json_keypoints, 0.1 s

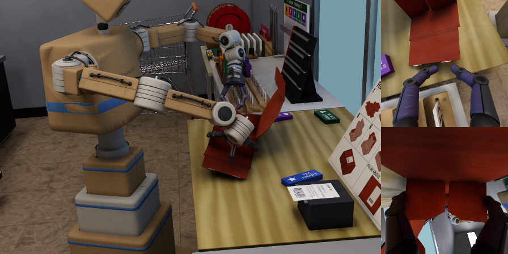R 490 -71 55, -25 82 -51, -95 -10 30, 126, tips 0 -79 142, 0 86 138. L 408 332 49, 5 -61 -79, -100 -8 0, 24, tips 0 20 146, 0 -20 146. Base. Camera 807 -1560 669, -28 90 -34, 96 27 -7
{"right": {"points": [519.5, -170.0, 116.7, 559.4, -64.3, 33.3, 420.6, -78.7, 76.6], "thumb": [0.0, -79.0, 142.2], "index": [0.0, 86.2, 137.7]}, "left": {"points": [402.1, 405.5, 144.0, 386.3, 330.1, 49.4, 429.9, 333.6, 49.5], "thumb": [0.0, 20.2, 145.7], "index": [0.0, -20.1, 146.3]}, "base": [0.0, 0.0, 0.000]}

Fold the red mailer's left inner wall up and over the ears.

{"right": {"points": [519.2, -170.7, 115.3, 558.9, -65.4, 31.2, 420.4, -79.1, 75.6], "thumb": [0.0, -47.1, 150.2], "index": [0.0, 35.3, 148.7]}, "left": {"points": [401.4, 405.1, 136.4, 388.1, 330.0, 41.7, 426.8, 333.0, 41.8], "thumb": [0.0, 16.2, 145.7], "index": [0.0, -16.1, 146.3]}}
